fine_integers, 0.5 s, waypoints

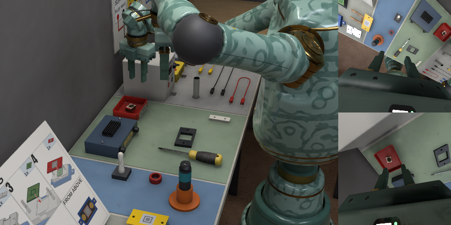R 549 -83 141, 1 0 -100, -97 26 -1, 35. L 372 215 338, 1 0 -100, 30 -95 1, 56. Base. Camera 55 1294 900, 23 -82 -52, -96 -27 1
54913,-8314,14149,-19087,24868,-106,3478,37164,21504,33782,31010,4734,125,5629,0,0,0

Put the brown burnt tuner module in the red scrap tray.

50944,-8302,15196,-19122,24936,-13,3478,37143,21498,33793,31016,4734,135,5629,1,14,4
